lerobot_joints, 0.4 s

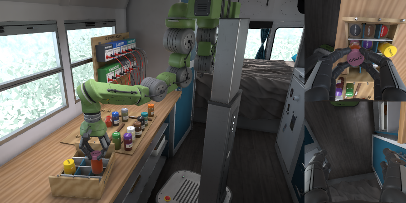R joints 80 -17 77 57 110 160 28, 150 -594 170, 0 0 -100, 100 2 0, 126, tips 18 -74 147, 18 74 147, -18 74 147, -18 -74 147. L joints 75 -3 70 40 130 135 -98, 203 648 137, 1 1 -100, 89 46 1, 17, tips 19 16 146, 18 -17 146, -18 -17 146, -18 17 146. Torso joints 705. Base. Camera -350 1139 634, 48 -79 -37, -85 -52 0
{"right_j1.pos": 80.1, "right_j2.pos": -16.9, "right_j3.pos": 76.5, "right_j4.pos": 57.1, "right_j5.pos": 109.8, "right_j6.pos": 159.6, "right_j7.pos": 28.4, "right_grip.pos": 100, "right_thumb_x.pos": 18.4, "right_thumb_y.pos": -73.9, "right_thumb_z.pos": 146.7, "right_index_x.pos": 18.4, "right_index_y.pos": 73.7, "right_index_z.pos": 146.7, "right_middle_x.pos": -18.4, "right_middle_y.pos": 73.7, "right_middle_z.pos": 146.7, "right_ring_x.pos": -18.4, "right_ring_y.pos": -73.7, "right_ring_z.pos": 146.7, "left_j1.pos": 75.0, "left_j2.pos": -2.6, "left_j3.pos": 70.1, "left_j4.pos": 39.7, "left_j5.pos": 129.8, "left_j6.pos": 135.5, "left_j7.pos": -98.3, "left_grip.pos": 14, "left_thumb_x.pos": 19.1, "left_thumb_y.pos": 16.1, "left_thumb_z.pos": 146.3, "left_index_x.pos": 18.4, "left_index_y.pos": -17.0, "left_index_z.pos": 145.9, "left_middle_x.pos": -18.4, "left_middle_y.pos": -16.7, "left_middle_z.pos": 145.9, "left_ring_x.pos": -18.4, "left_ring_y.pos": 17.1, "left_ring_z.pos": 145.8, "t1.pos": 704.9, "forward.pos": 0.0, "left.pos": 0.0, "turn_left.pos": 0.0}

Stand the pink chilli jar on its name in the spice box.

{"right_j1.pos": 80.1, "right_j2.pos": -16.8, "right_j3.pos": 76.5, "right_j4.pos": 57.1, "right_j5.pos": 109.8, "right_j6.pos": 159.6, "right_j7.pos": 28.4, "right_grip.pos": 100, "right_thumb_x.pos": 18.4, "right_thumb_y.pos": -73.8, "right_thumb_z.pos": 146.7, "right_index_x.pos": 18.4, "right_index_y.pos": 73.6, "right_index_z.pos": 146.7, "right_middle_x.pos": -18.4, "right_middle_y.pos": 73.6, "right_middle_z.pos": 146.7, "right_ring_x.pos": -18.4, "right_ring_y.pos": -73.6, "right_ring_z.pos": 146.7, "left_j1.pos": 75.0, "left_j2.pos": -2.3, "left_j3.pos": 62.7, "left_j4.pos": 42.6, "left_j5.pos": 135.0, "left_j6.pos": 127.7, "left_j7.pos": -93.2, "left_grip.pos": 2, "left_thumb_x.pos": 18.1, "left_thumb_y.pos": -1.8, "left_thumb_z.pos": 138.3, "left_index_x.pos": 18.4, "left_index_y.pos": 7.6, "left_index_z.pos": 135.0, "left_middle_x.pos": -17.4, "left_middle_y.pos": 7.3, "left_middle_z.pos": 134.9, "left_ring_x.pos": -18.4, "left_ring_y.pos": -6.7, "left_ring_z.pos": 134.9, "t1.pos": 705.0, "forward.pos": 0.0, "left.pos": 0.1, "turn_left.pos": 0.0}
